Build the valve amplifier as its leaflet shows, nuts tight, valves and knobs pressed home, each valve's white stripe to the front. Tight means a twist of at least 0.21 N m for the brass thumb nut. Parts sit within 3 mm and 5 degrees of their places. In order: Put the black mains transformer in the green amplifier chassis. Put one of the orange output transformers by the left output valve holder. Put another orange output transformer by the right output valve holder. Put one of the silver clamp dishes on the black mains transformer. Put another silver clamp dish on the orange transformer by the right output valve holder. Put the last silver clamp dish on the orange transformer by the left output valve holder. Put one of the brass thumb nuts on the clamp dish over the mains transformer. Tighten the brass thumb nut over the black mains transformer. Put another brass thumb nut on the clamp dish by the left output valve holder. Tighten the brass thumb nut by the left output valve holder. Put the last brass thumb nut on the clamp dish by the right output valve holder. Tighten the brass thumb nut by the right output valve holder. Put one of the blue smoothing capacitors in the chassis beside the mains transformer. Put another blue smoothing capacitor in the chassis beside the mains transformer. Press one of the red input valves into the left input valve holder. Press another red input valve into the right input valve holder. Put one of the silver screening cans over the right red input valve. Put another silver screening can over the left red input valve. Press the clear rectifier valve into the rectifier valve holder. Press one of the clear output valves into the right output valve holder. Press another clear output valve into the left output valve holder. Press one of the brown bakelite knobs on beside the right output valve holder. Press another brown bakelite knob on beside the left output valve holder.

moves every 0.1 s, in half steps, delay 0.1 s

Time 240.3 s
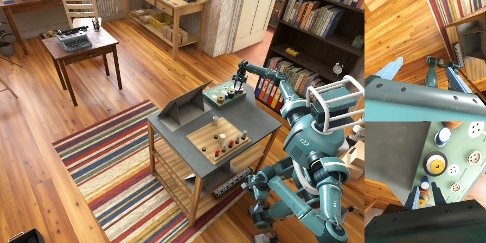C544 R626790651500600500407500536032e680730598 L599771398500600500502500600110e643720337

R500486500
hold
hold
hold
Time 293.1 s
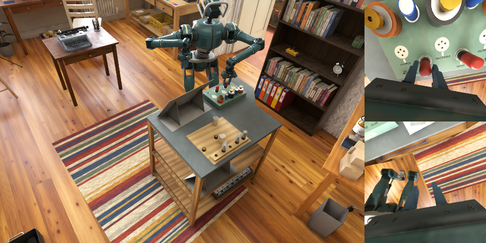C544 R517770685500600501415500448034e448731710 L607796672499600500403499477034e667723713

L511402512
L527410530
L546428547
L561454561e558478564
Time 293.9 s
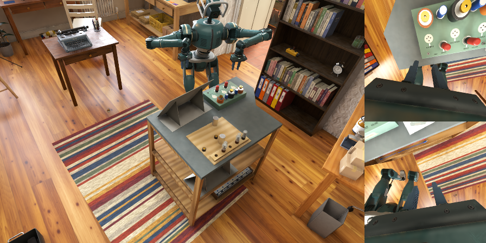C544 R517770685500600501415500448034e448731710 L624769690499600500403499477034e686711734

L573498577
L570498574
L564498566
L549500550
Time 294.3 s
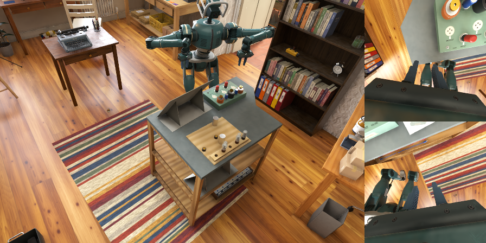C544 R517770685500600501415500448034e448731710 L640768706499600499403499477034e697716755

L533500532
L516500515
L506500505
L501500501501500499500
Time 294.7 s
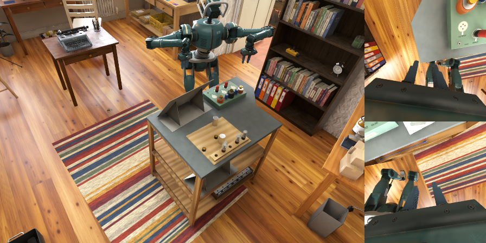C544 R517770685500600501415500448034e448731710 L648768713499600500403499477034e701721767

hold
B499500499
B494500489
B484499472
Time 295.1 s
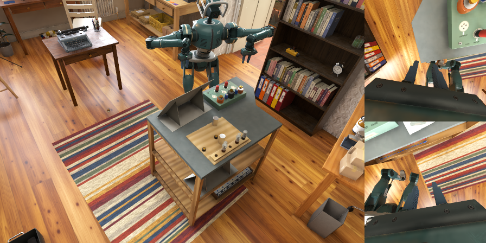C544 R516770685500600501414500448034e447731712 L648768713500600500403500478034e700721766

B475499455
B470499447
L499500501 B470500448
B476500458
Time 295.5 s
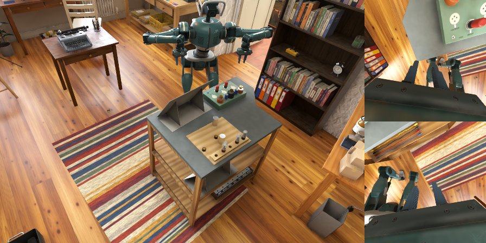C544 R504770700500600501409500459034e439731733 L638768713500600500401500489034e696721760

B487500476
B497500491
B502500493
B504501484
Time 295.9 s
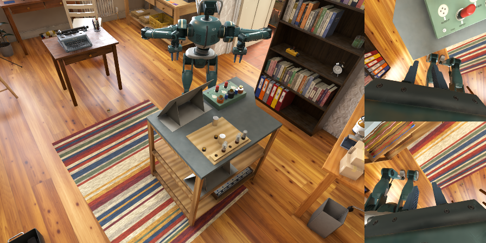C544 R496770713500600501406500467034e434731751 L631768714500600500400500498034e693721755

B505501473
B506501463
B507501455
B509502448
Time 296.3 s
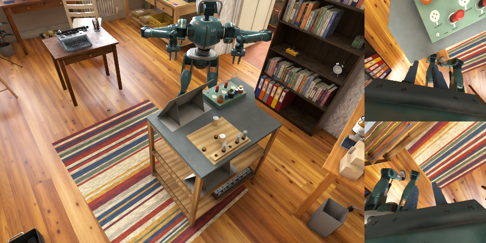C544 R489770717500600501403500475034e431731763 L624768706500600500400500507034e688721739

B510502441
B511502434
B511503429
B512503425
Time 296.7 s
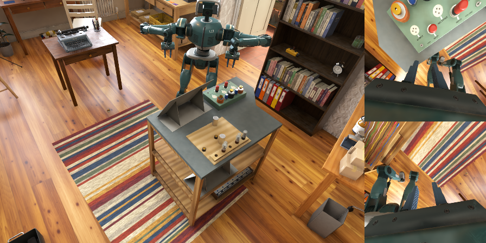C544 R479770725500600501400500491034e428731778 L610768693500600500403500522034e680721718

B513502422
B513502420
B513503420
B513503420
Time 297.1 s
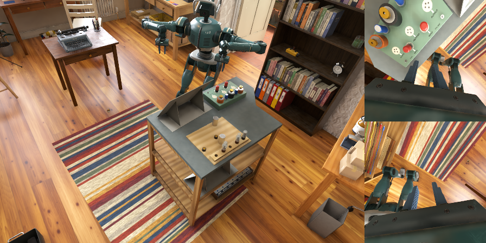C544 R466770741501600501401500514034e430731804 L586768679500600500411500545034e661721687

B513503421
B513502423
B513502426
B512502431
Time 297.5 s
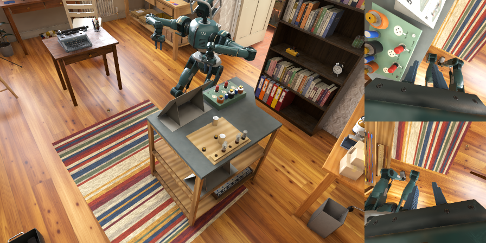C544 R458770760501600501407500538034e437731830 L560768671500600500424500565034e634721661

B510502436
B509502443
B508502450
B507502458
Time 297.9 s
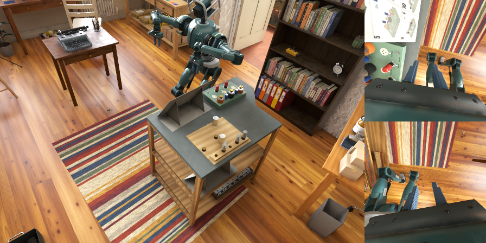C544 R454770778501600500418500557034e450731853 L534768670500600500439500580034e602721643

B506501467
B504501476
B502501485
B501500493
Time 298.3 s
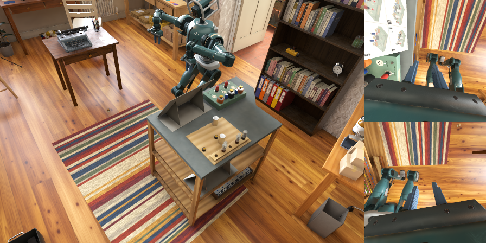C544 R454770786501600500423500564034e456731860 L524768671500600500447500585034e591721638

hold
hold
hold
hold
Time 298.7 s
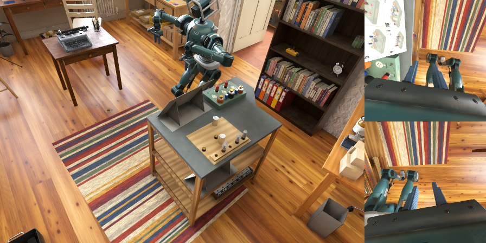C544 R454770787501600500424500565034e456731860 L523768671500600500448500585034e590721638

L497480500503500511500
L493456502507500522500
L493440502509502532500
L492434500509502535500
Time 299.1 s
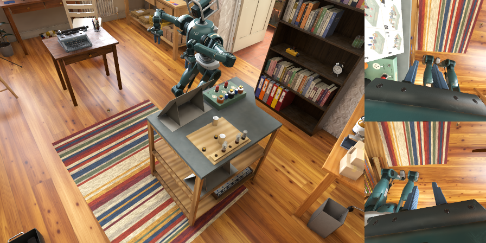C544 R454770787501600500424500565034e456731860 L522760671486599505449489585034e597722640

L497432492509500535500
L506434476507496534519
L524450446504484525500
L541470419501472517500
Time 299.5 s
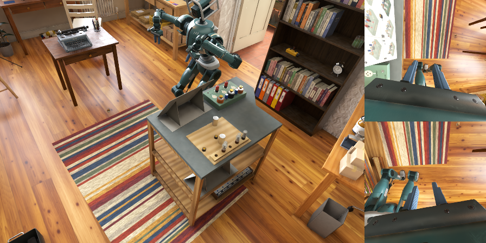C544 R454770787501600500424500565034e456731860 L524747665462592508449472582048e610728644

L550486403498466509500
L554498398496462502500
L554502398494462497500
L556502397496462496500e519522517
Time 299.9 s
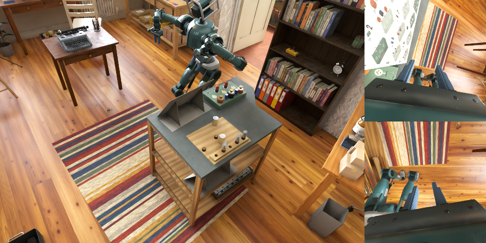C544 R454770787501600500424500565034e456731860 L533745646458591497433471568053e619734649

L559502397496460496500e513522512
L557502398494460497500
L557502398494460497500
L559500397496460496500
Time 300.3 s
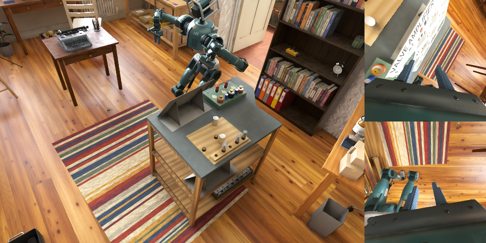C544 R454770787501600500424500565034e456731860 L545745624462591483416473547053e623739653

L559502397496460496500
L557502398496460496500
L557500398494460495500
L557500398495460493500e481490485
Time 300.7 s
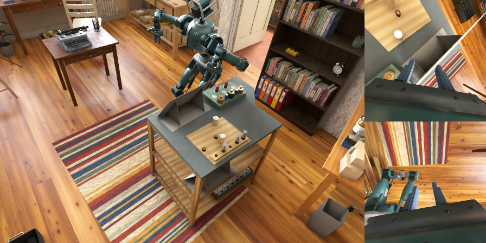C544 R454770787501600500424500565034e456731860 L558745598472591469404476517053e624737653

L559502399497460494500e476490481
L557504401497462494500
L555518409505462491500
L549534423514464491500
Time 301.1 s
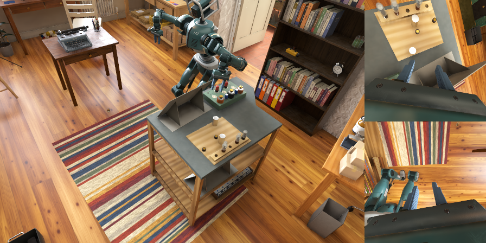C544 R454770787501600500424500565034e456731860 L569746579483592464402479493053e620735650

L533552449524474489500
L517564478531484490500
L507570498535492491500
L503572506535496491500
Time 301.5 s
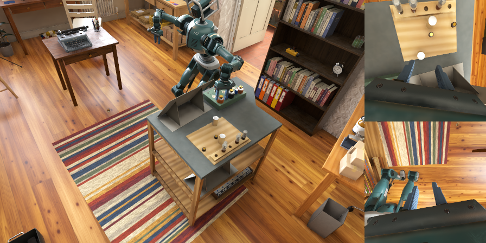C544 R454770787501600500424500565034e456731860 L576760571496599485404492473053e609729643

L500584506528498493500
L500598506518500495500
L503604503510500498500
L501598501
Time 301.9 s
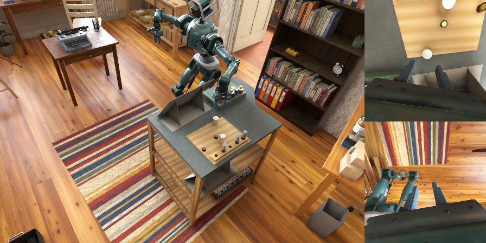C544 R454770787501600500424500565034e456731860 L576778572500600500404500472053e603729641

L500574500
L500548500
L500524500
hold
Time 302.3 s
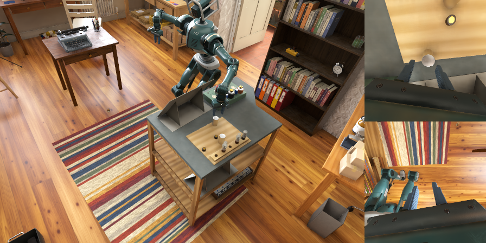C544 R454770787501600500424500565034e456731860 L576792572500600501404500471053e603732641

hold
hold
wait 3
L491524498497500500500
L486548495496500502500
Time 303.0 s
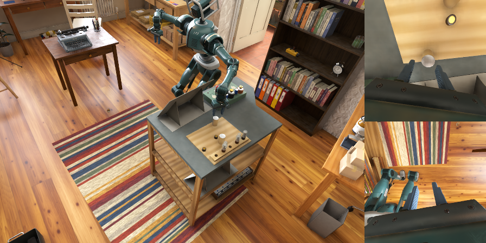C544 R454770787501600500424500565034e456731860 L576793572500600501404500471053e603732641

L488558495
L494556497
L499546499
L500534500
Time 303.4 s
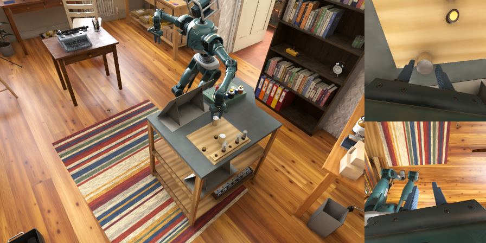C544 R454770787501600500424500565034e456731860 L574805571499600499404499471053e600735640

L500518500
hold
L500500500
L500500500500500500482
hold
